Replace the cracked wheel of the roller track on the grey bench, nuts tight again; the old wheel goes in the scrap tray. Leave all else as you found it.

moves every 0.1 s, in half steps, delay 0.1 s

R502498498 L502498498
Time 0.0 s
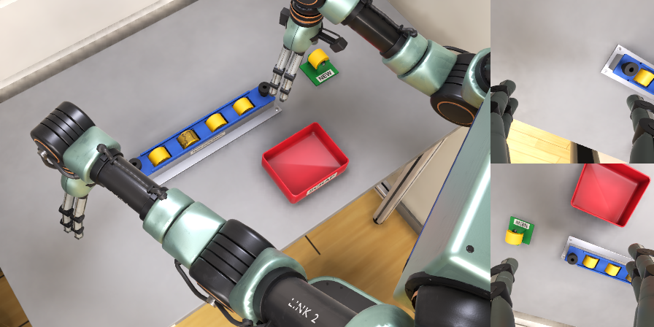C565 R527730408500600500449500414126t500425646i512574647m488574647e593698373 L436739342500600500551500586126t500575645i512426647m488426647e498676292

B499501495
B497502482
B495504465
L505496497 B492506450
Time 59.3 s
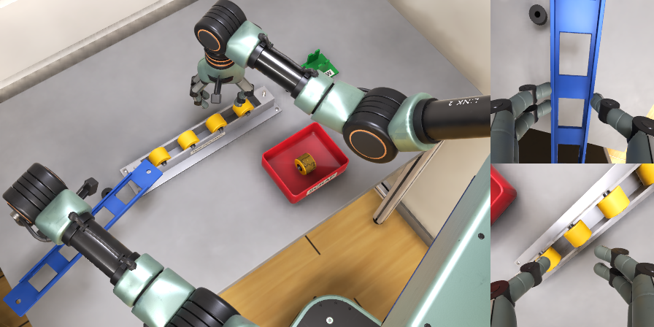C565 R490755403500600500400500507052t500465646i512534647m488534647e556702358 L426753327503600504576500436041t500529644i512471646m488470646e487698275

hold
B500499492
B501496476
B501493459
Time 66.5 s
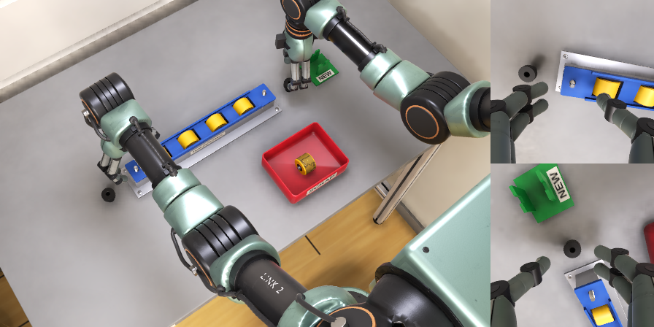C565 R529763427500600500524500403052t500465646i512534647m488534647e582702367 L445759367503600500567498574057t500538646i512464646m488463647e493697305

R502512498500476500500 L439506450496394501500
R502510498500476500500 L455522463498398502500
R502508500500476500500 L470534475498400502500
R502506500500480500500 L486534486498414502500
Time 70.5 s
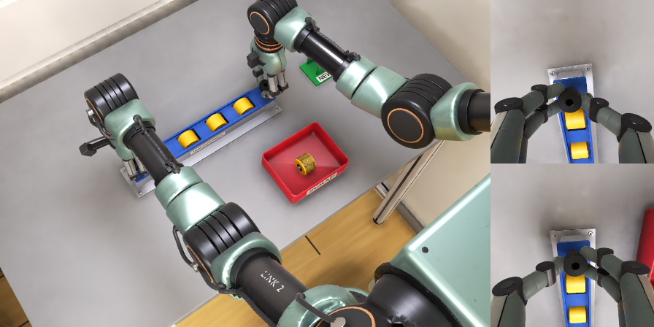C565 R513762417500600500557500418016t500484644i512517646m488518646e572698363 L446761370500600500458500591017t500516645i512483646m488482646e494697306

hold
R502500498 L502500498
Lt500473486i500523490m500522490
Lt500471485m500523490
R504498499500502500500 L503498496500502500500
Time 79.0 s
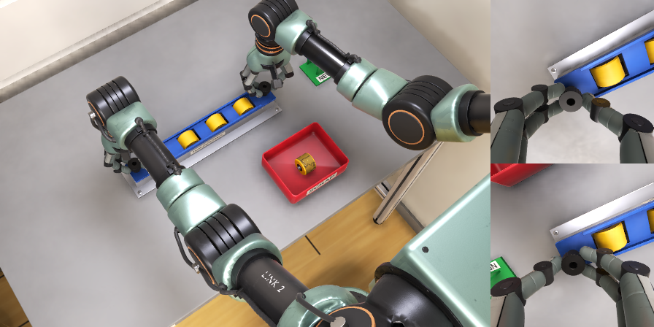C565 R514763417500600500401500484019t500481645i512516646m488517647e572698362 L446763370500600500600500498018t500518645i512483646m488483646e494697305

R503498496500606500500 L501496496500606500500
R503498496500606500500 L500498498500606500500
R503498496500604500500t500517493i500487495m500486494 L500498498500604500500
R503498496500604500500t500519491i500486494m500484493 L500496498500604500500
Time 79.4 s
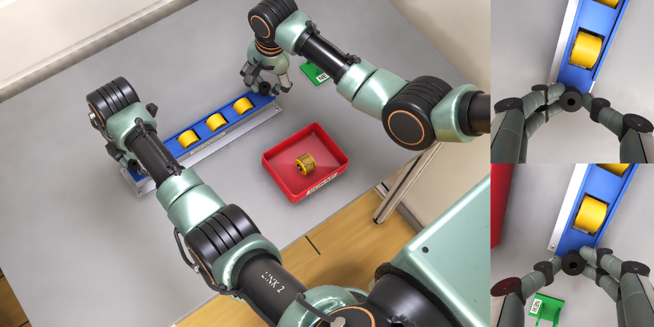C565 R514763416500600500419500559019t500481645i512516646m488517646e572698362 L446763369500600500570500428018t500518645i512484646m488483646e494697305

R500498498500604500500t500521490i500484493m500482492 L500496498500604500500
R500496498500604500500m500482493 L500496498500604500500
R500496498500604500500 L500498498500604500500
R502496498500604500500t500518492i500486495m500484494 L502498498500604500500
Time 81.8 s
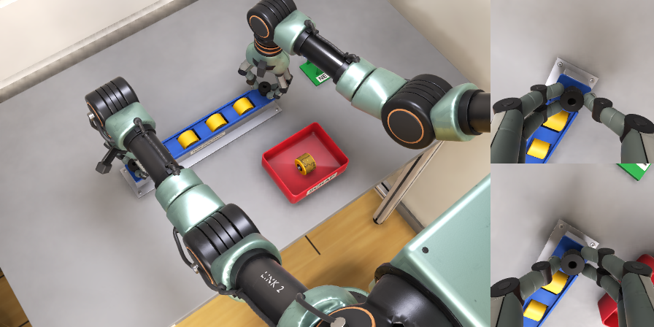C565 R513763416500600500596500471023t500478645i512519646m488518646e572698363 L446763370500600500411500545023t500521645i512482646m488482646e494697305

R502498498502396500500t500495500i500506500m500507500 L502496498500396500500t500505500i500493500m500494500
R503496496500394500500i500506500 L502496498500394500500t500505500m500494500
R502496498500392500500 L502496498500392500500t500503500
R502498498500394500500m500502500 L502498498500394500500
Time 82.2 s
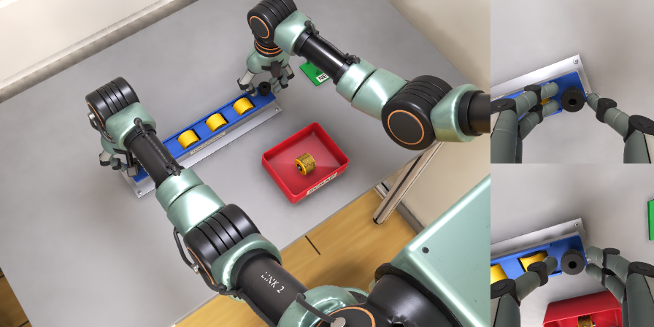C565 R513763416500600500589500545034t500473645i512524646m488524646e572698362 L446763369500600500404500471034t500526645i512475646m488476646e494697305

R502498498500392500500 L502498498500392500500
R502498498500394500500 L500496498500394500500
R502498498500392500500 L500496498500392500500
R502498498500392500500 L502496498500392500500
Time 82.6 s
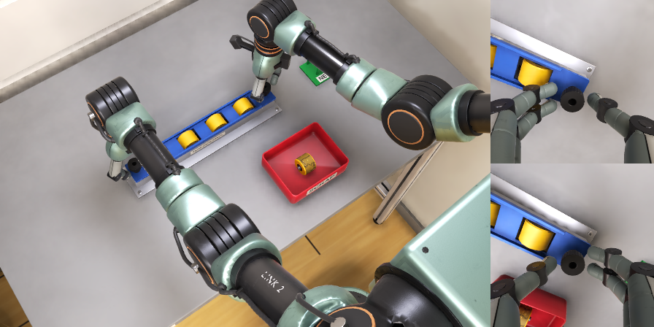C565 R513763416500600500531500595036t500473645i512526646m488525646e572698362 L446763370500600500453500411035t500527645i512474646m488474646e494697305

R502496498500394500500 L502498498500394500500
R502496498500394500500 L502496498500394500500
R502498498500392500500 L502496498500392500500
R502498498500392500500 L502496498500392500500
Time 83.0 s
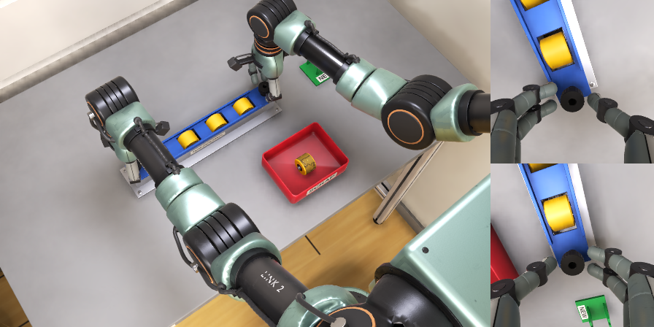C565 R513763417500600500453500588036t500473645i512526646m488525646e572698362 L446763370500600500531500405035t500527645i512474646m488474646e494697306

R502498498500394500500 L502498498500394500500
R502498498500392500500 L503498496500392500500
R502498498500392500500 L503498496500392502500
R502496498500394500500 L502498498500394502500
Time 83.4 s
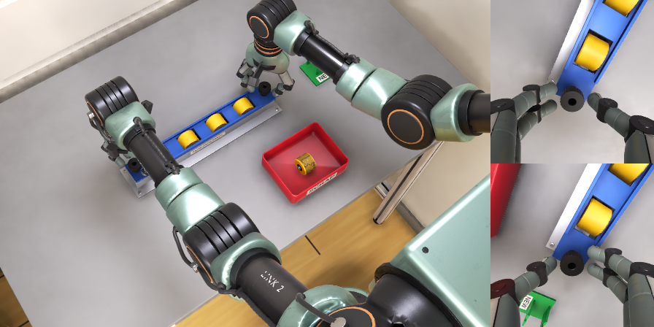C565 R513763417500600500405500530036t500473645i512526646m488525646e572698362 L446763369500600500589500454035t500527645i512474646m488474646e493697306

R504496499500392500500 L502496498502392500500
R504498499500394500500 L502496498502394500500
R502498498500392500500 L503498496500392500500
R502498498500394500500 L502498498500394500500
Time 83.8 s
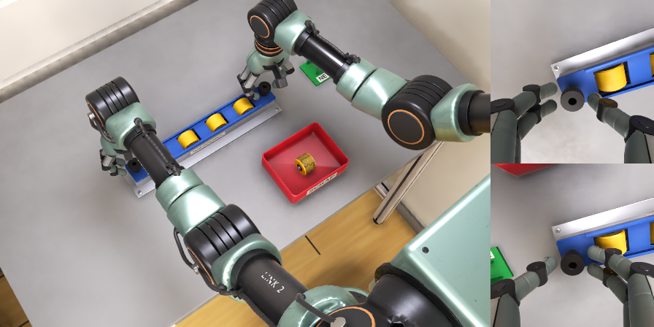C565 R513763417500600500412500453036t500473645i512526646m488525646e572698362 L446763369500600500595500532035t500527645i512474646m488474646e494697305

R502498498500394500500 L502498498500394500500
R502498498500398500500 L502498498500398500500
R502496498500438500500 L502496498500438500500
R502496498500478500500 L502496498500478500500
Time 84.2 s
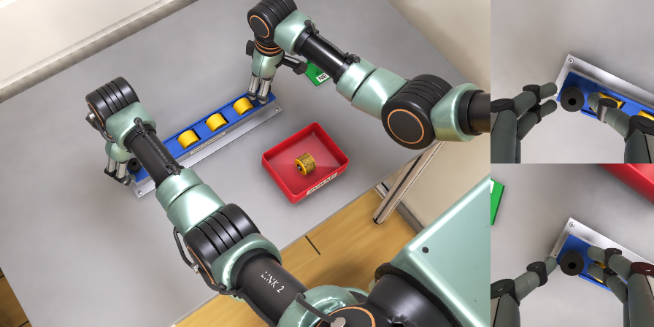C565 R513763417500600500466500406036t500473645i512526646m488525646e572698362 L446763369500600500549500587035t500527645i512474646m488474646e494697305

hold
hold
Rt500504500i500497500m500496500 Lt500496500i500503500m500503500
R502498498500502500500t500511500i500489500m500489500 L502498498500502500500t500489500i500511500m500511500
R503498496500504500500t500505499i500497500m500496500 L500498498500504500500t500495499i500503500m500504500
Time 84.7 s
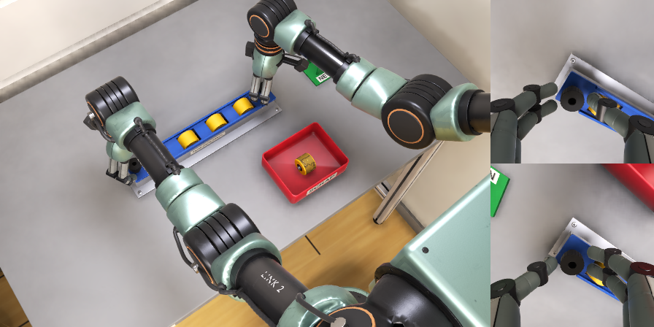C565 R513763417500600500469500405028t500477645i512523646m488522646e572698363 L446763369500600500546500589028t500523645i512478646m488477646e494697305

R502498498500506500500t500502500i500499500m500498500 L500496498500506500500t500498500i500501500
R501498496500510500500t500499500i500496500m500496500 L501496496500510502500t500501500i500504500m500504500
R501498496502518500500i500496500 L503498496502518500500t500501500i500504500m500504500
R503498496500536500500 L503498496500536500500
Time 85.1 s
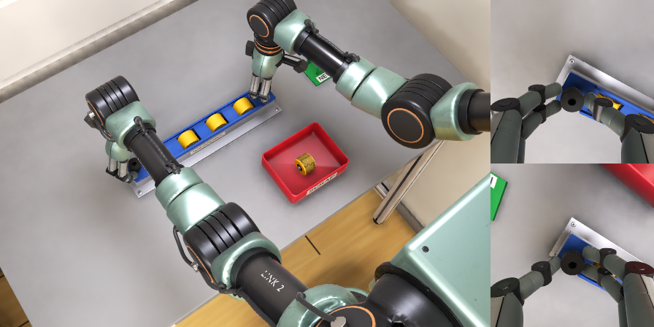C565 R513763417500600500462500408023t500478646i512518646m488517647e572698362 L446763370500600500554500584023t500522645i512482646m488482646e494697305

R504498499500556500500t500505499m500497499 L502498498500556500500t500494498i500502499m500503499
R504498501500578500500t500513496i500493498m500492497 L504498501500578500500t500485495i500508497m500508497
R504498499500596500500t500520492i500488495m500487494 L504498499500596500500t500477491i500515494m500514494
R504498499500604500500t500517493m500487495 L503496496500604500500t500478490i500516493m500516493
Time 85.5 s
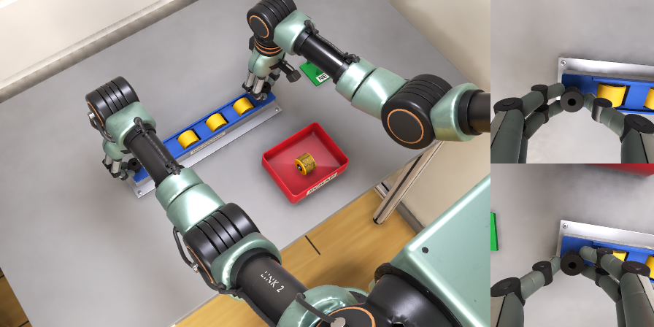C565 R513763417500600500426500433019t500480645i512517646m488516646e572698362 L446763370500600500585500553019t500520645i512483646m488484646e494697305

R503498496500606500500t500516494i500488496 L503496496500606500500i500517493m500517493
R503496496502606500500 L503496496500606500500
R503496496502606500500 L503496496500606500500t500479491
R503496496500604500500t500517494m500486495 L501496496500604500500
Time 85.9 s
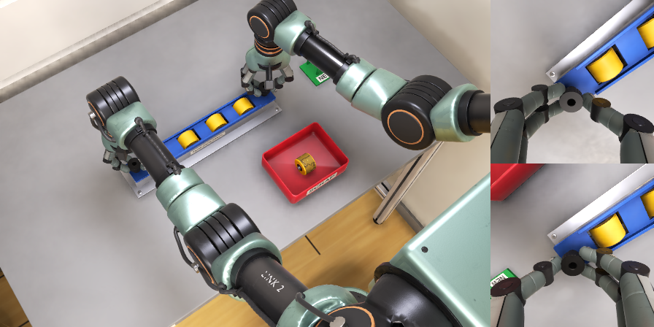C565 R513763417500600500400500504018t500481645i512516646m488516646e572698362 L446763370500600500598500479018t500519644i512484645m488484646e494697305

R503498496500606500500 L501496496500606500500
R503498496500606500500t500515494m500487495 L501496496500606500500
R503498496500604500500t500517493i500486495m500485495 L501496496500604500500
R503498496500604500500t500516493i500487495m500486495 L501496496500604500500
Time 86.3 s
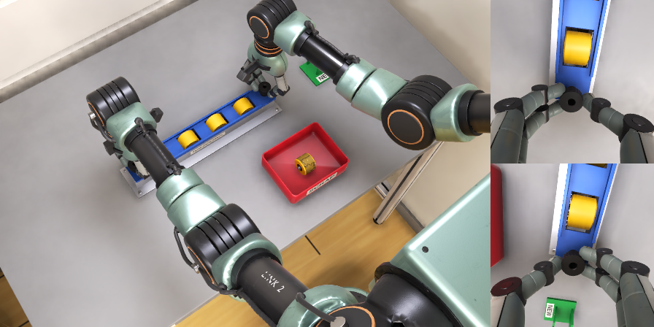C565 R513763416500600500431500573018t500481645i512516646m488516646e572698362 L446763369500600500555500417018t500519645i512484645m488484646e494697305

R503498496500604500500t500517493i500486495m500485494 L500496498500604500500
R503498496500604500500t500516493i500487495 L500496498500604500500
R503498496500604500500t500518492i500485494m500484493 L500496498500604500500
R501498496500604500500t500520491i500484494m500482493 L500496498500604500500
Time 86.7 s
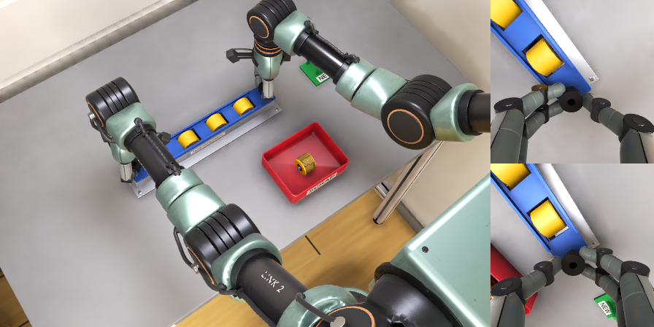C565 R513763416500600500501500600018t500481645i512516646m488516646e572698362 L446763369500600500482500402018t500519645i512484645m488484646e494697305

R501498496500606500500t500521490i500483493m500481492 L500496498500606500500
R503498496500604500500 L500496498500604500500
R502498498500604500500 L500496498500604500500
R502498498500604500500 L500496498500604500500
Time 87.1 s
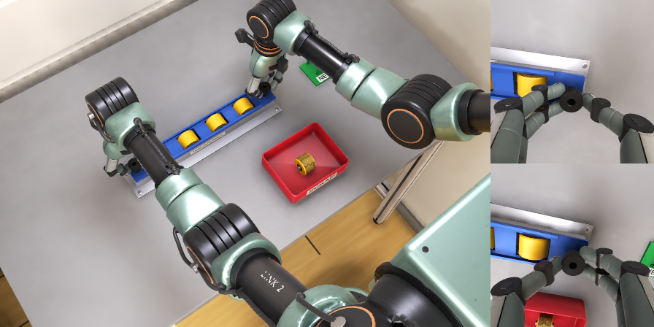C565 R513763417500600500577500564018t500481645i512516646m488516646e572698363 L446763369500600500413500450018t500518645i512484645m488484646e494697305

R502498498502606500500 L502496498502606500500
R502498498502606500500t500519492i500485494m500483494 L502496500502606500500
R503498496500604500500t500521490i500483493m500482492 L502498500500604500500
R502498498500602502500t500519492i500485494m500483494 L502496500500602502500
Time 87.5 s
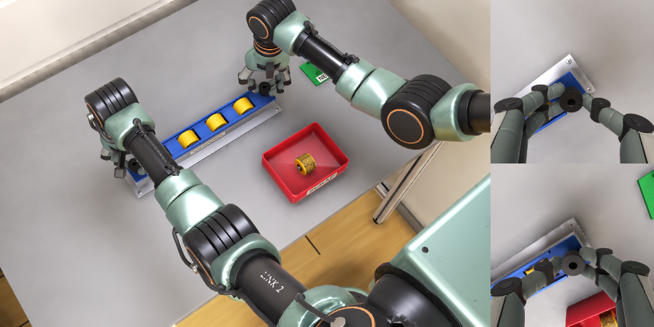C565 R513763417500600501600500501018t500481645i512516646m488516646e572698362 L446763369500600500401500516018t500518645i512484645m488484646e493697305

R502498498500598500500t500520491i500484494m500483493 L502496498500598502500
R502498498500564500500t500521490i500483493m500482492 L502496498500564500500
Rt500516494i500487496m500486495 L502498498500526500500
Rt500515494i500488496m500487495
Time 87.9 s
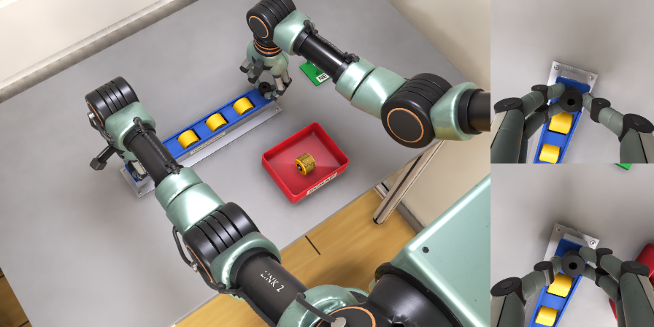C565 R513763417500600500585500448018t500481645i512516646m488516646e572697363 L446763370500600500425500566018t500518645i512484646m488484646e493696306

hold
Rt500511496i500491497m500490497 Lt500484493i500513495m500513495
Rt500504499i500497499m500497499 L502496498500498500500t500495498i500504499m500505499
R503498496500494500500t500499500i500501500m500501500 L503496496500492500500t500501500i500499500m500499500
R503498496500474500500t500498500i500502500m500502500 L503498496500474500500t500502500i500498500m500498500
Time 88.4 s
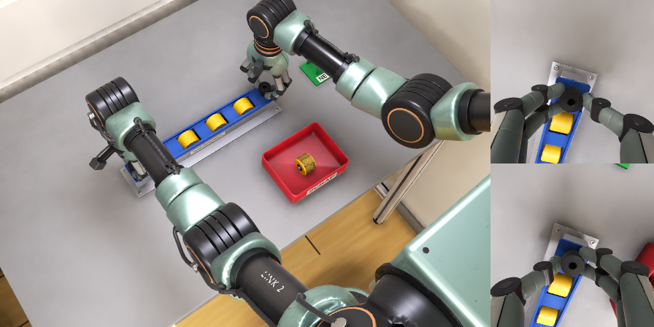C565 R513763417500600500585500448019t500480645i512516646m488516646e572697363 L446763370500600500425500566019t500519645i512483646m488484646e493696306

R503498496500452500500t500497500i500503500m500503500 L503498496500452500500t500503500i500497500m500497500
R502498498500426500500t500497500i500504500m500504500 L503498496500426500500t500503500i500496500m500496500
R502498498500406500500t500494500i500507500m500508500 L503498496500406500500t500506500i500494500m500493500
R502496498500396500500t500496500 L502496498500396500500t500504500i500494500
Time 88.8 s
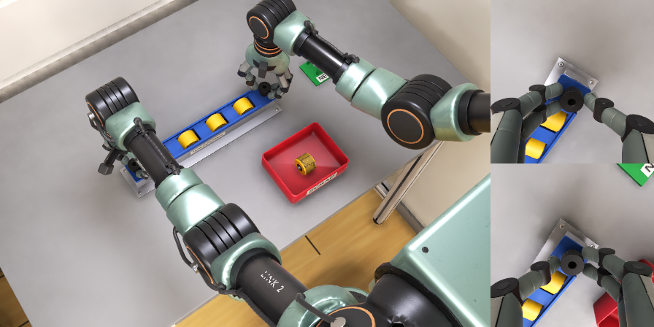C565 R513763417500600500598500479026t500477646i512520646m488519647e572698362 L446763369500600500407500537025t500523645i512480646m488480646e494697305

R502496498500392502500 L502496498500392500500
R502498498500394502500 L502496498500394500500i500498501
R504498499500394500500 L502498498500394500500i500499501
R504498499500394500500 L502498498500394500500
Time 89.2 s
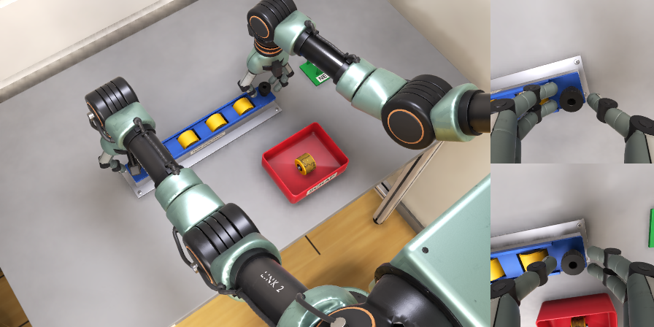C565 R513763417500600500584500554036t500473646i512525646m488526647e572698362 L446763369500600500408500462035t500527645i512475646m488475646e493697305

R502496498500394500500 L502498498500394500500
R502498498500394500500 L502498498500394500500
R502498498500394500500 L502496498500394500500
R502498498500394500500 L503496496500394502500
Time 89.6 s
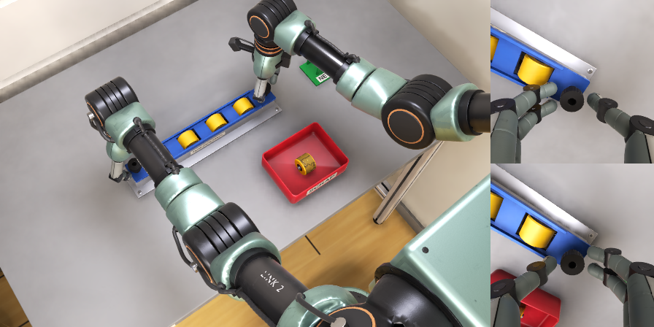C565 R513763417500600500522500597036t500473646i512526646m488526647e572698362 L446763369500600500461500408035t500527645i512474647m488474646e493696306

R502496498500394500500 L503498496500394502500
R502496498500392500500 L504498499502394500500
R502498498500394500500 L502496498502394500500
R502498498500394500500 L502498498500392500500
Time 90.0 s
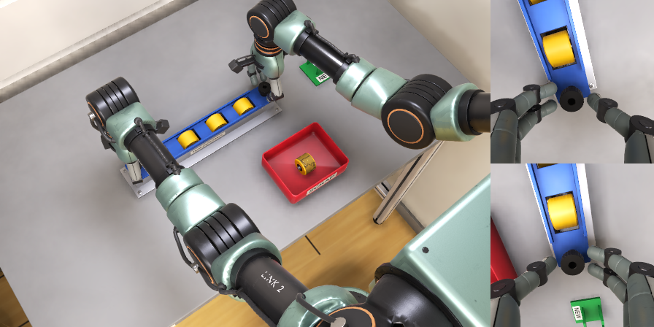C565 R513763417500600500447500585036t500473646i512526646m488526647e572698363 L446763369500600500537500407035t500527645i512474647m488474646e494697305

R502498498500394500500 L502498498500394500500
R502498498500394500500 L502496498500396500500
R502498498500394500500 L502496498500394500500
R502496498500396500500 L502498498500394500500
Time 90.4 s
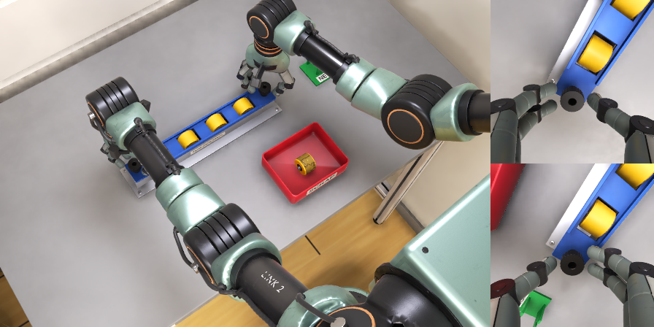C565 R513763417500600500402500521036t500473646i512526646m488526647e572698362 L446763369500600500592500462035t500527645i512474647m488474646e494697305

R502496498500392500500 L502498498502392500500
R503498496500392500500 L502496498502392500500
R503498496500394500500 L501496496500394500500
R502498498500394500500 L503498496500396500500
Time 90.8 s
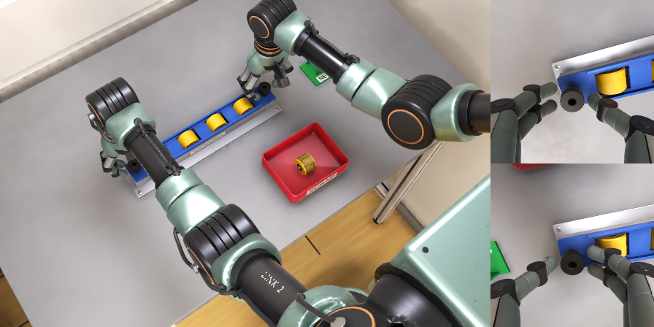C565 R513763417500600500415500447036t500473646i512526646m488526647e572698362 L446763370500600501592500538035t500527645i512474647m488474646e494697305

R502498500500394500500 L502498498500394500500
R502498498500396500500 L502498498500394500500
R502496498500394500500 L502496498500392500500
R502496498500394500500 L502498498500396500500
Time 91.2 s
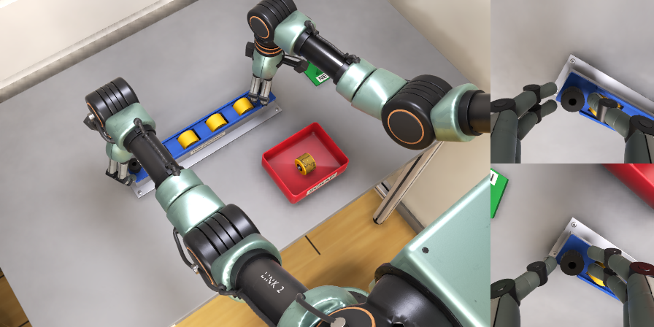C565 R513763417500600500478500403036t500473646i512526646m488526647e572698362 L446763369500600500538500592035t500527645i512474647m488474646e494697305

R502498498500400500500 L502498498500402500500
R502498498500436500500 L502498498500436500500
R502498498500476500500 L502496498500476500500
L502496498500496500500
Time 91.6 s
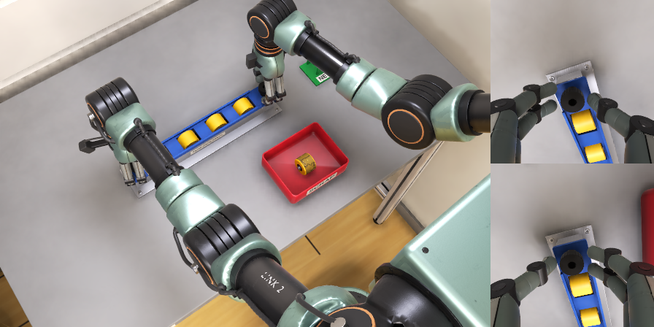C565 R513763417500600500542500409036t500473646i512526646m488526647e572698362 L446763369500600500475500597035t500527645i512474647m488474646e494697305

hold
Rt500504500i500496500m500496500 Lt500497501i500505500m500503501
R502498498500502500500t500511500i500489500m500489500 Lt500490501i500511500m500511501
Rt500511497i500492498m500492498 L502498498500502500500t500490497i500509497m500508498
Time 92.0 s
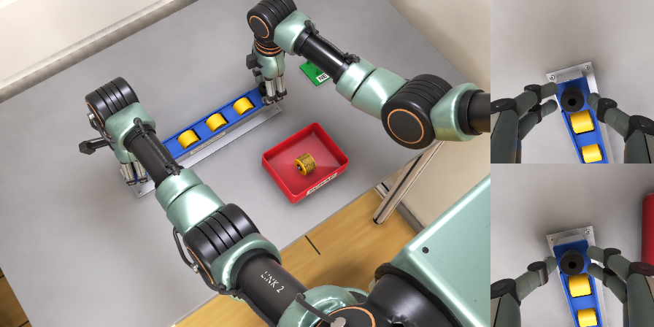C565 R513763417500600500543500410032t500475646i512524646m488524647e572698362 L446763369500600500473500596032t500525646i512476647m488476647e494697305

R502496498500504500500t500502500i500498500m500498500 L502498498500504500500t500497500i500503500m500503500
R503498496500506500500t500504499i500499500m500498500 L503498496500506500500t500494498i500504499m500504499
R503496496500510500500t500521491i500485495m500485495 L503496496500510500500t500478491i500516494m500517494
R505496497500518500500t500535480i500473488m500473488 L505496497500518500500t500464479i500529486m500529486
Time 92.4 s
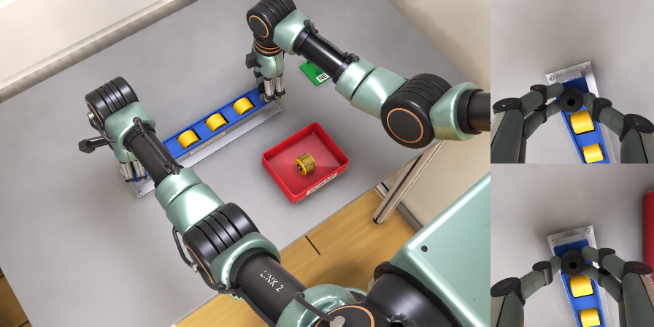C565 R513763417500600500540500408021t500480645i512518646m488518646e572698363 L446763370500600500476500597021t500520645i512482646m488482646e494697305

R505496497500536500500t500541472i500468483m500469483 L505496497500536500500t500459473i500532483m500532483
R505496497500556500500t500539475i500470485m500470485 L505496497500556500500t500461475i500529485m500530484
R505496497502580500500 L505496497500580500500t500463476i500528486m500530485
R505496497502596500500 L505494497502596500500t500464477i500527486
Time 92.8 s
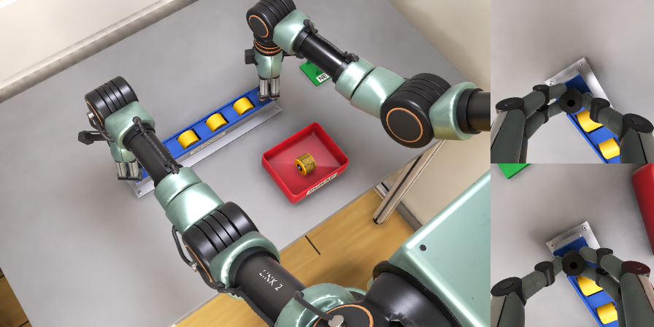C565 R513763417500600500509500400016t500483644i512516645m488516645e572698363 L446763370500600500508500600016t500518644i512485645m488484646e494697305

R505496497500602500500t500537476m500471485 L505494497502604500500t500464478i500527487m500529486
R505496497500606502500 L505496495500608500500
R503496496502604500500 L505496495500606502500
R503494496502604500500 L503494494500604500500
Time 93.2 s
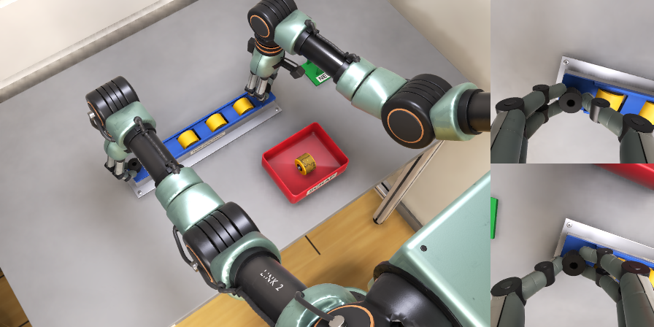C565 R514764417500600500431500428016t500483644i512516645m488516645e572698362 L446763370500600500580500559016t500518644i512485645m488484646e494697305

R503494496500606500500 L503496494500606500500
R503496496500606500500 L503496494500608500500
R503496496500606500500 L503496494500606500500t500465479i500527487
R503496496502606500500 L501496494500606500500
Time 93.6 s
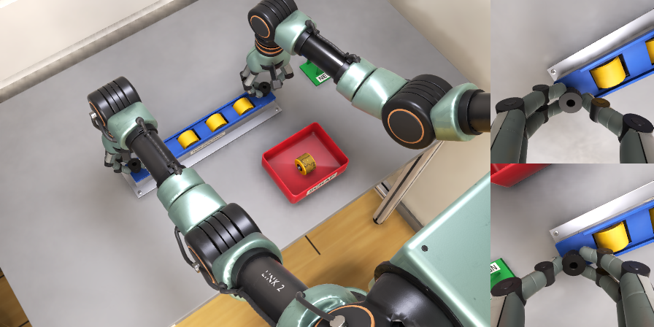C565 R514764417500600500401500487016t500483644i512516645m488516645e572698362 L446763370500600500600500496016t500517644i512485645m488483646e494697305

R501496496500604500500 L501496494500604500500
R501496496500604500500 L501496494500604500500
R500496498500606500500 L499496496500606500500
R500496498500606500500 L499496496500606500500
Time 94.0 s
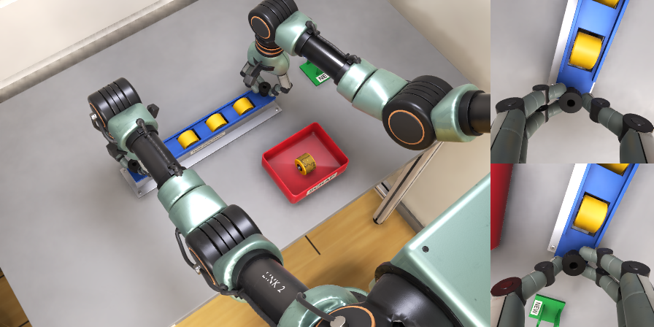C565 R514764416500600500426500567016t500483644i512516645m488516645e572698362 L446763369500600500562500421016t500518644i512485645m488483646e494697305

R500496498500606500500 L499496496500606500500
R500496498500606500500 L499496496500606500500
R500496498500604500500 L498496498498604500500
R500496498500604500500 L498496498498604500500
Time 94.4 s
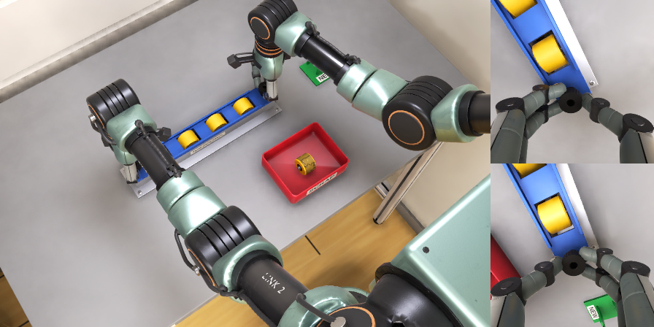C565 R513764416500600500484500599016t500483644i512516645m488516645e572698362 L446764369500600500499500400016t500517644i512485645m488483646e494698305

R500496498500604500500 L500496498500604500500
R500496500500604500500 L500496500502604500500
R502496500500604500500 L500496500500604502500
R502496500500606500500 L500496500500606502500
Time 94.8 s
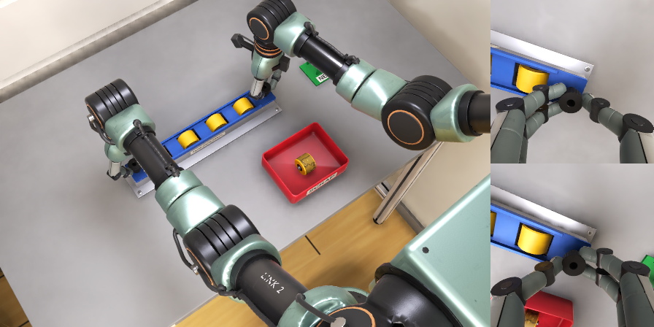C565 R513764416500600500558500582016t500483644i512516645m488516645e572698362 L446764369500600500429501429016t500517644i512485645m488483646e494697305

R502496500500604500500 L500496500500604500500
R502496500500596500500 L502496500500598500500
R502496498500564502500 L502496500500564502500
R502496498500524502500 L502496498500524502500
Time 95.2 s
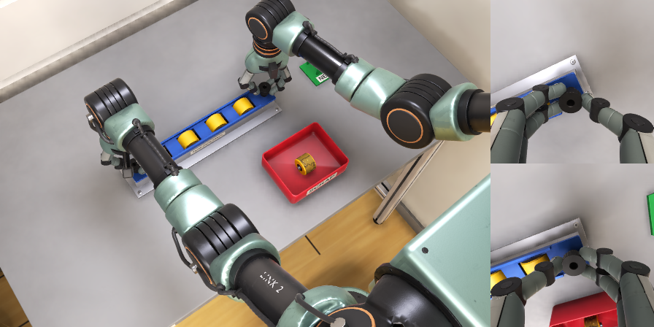C565 R513764417501600500597499524016t500483644i512516645m488516645e572697363 L446764369500600500400500493016t500517644i512485646m488483646e493697305

Lt500466480m500528486
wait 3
L504494501
hold
hold
R504496499500546500500
